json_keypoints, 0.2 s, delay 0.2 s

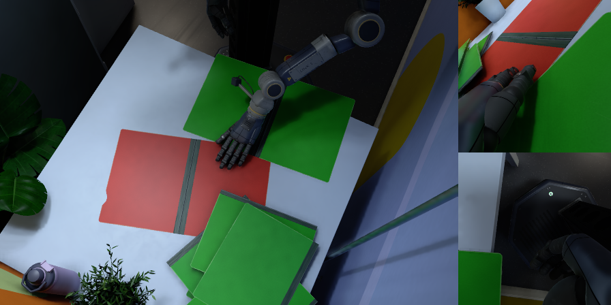R 58 -165 814, 82 24 -53, -50 -16 -85, 59, tips 15 10 124, 21 84 125, 4 84 125, -12 85 122, -27 86 109. L 403 -243 717, 8 -13 -99, -59 79 -15, 33, tips 56 -104 75, 27 -146 94, 3 -158 96, -18 -148 94, -40 -123 85. Camera 889 -438 2089, -32 11 -94, 32 95 0
{"right": {"points": [-39.6, -194.3, 877.4, 78.2, -158.9, 848.2, 38.3, -171.4, 780.5], "thumb": [15.0, 9.7, 124.4], "index": [21.0, 84.2, 125.1], "middle": [4.0, 84.2, 125.3], "ring": [-12.4, 84.9, 121.7], "little": [-27.4, 86.4, 108.7]}, "left": {"points": [392.9, -227.7, 835.1, 387.1, -221.7, 712.5, 418.7, -264.0, 720.6], "thumb": [55.7, -103.7, 74.7], "index": [26.6, -146.0, 93.7], "middle": [3.5, -158.1, 95.8], "ring": [-18.0, -147.7, 94.1], "little": [-40.0, -122.9, 84.8]}}

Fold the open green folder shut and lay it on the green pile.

{"right": {"points": [-39.0, -194.7, 877.7, 78.7, -159.3, 848.3, 38.8, -171.6, 780.8], "thumb": [15.2, 9.4, 124.4], "ring": [-12.5, 84.7, 121.7]}, "left": {"points": [401.5, -267.0, 829.8, 396.5, -263.1, 708.6, 419.8, -291.6, 712.3], "thumb": [55.8, -104.1, 75.0], "index": [26.6, -140.7, 99.0], "middle": [5.6, -149.3, 107.0], "ring": [-17.0, -142.9, 100.1], "little": [-39.9, -123.0, 84.6]}}
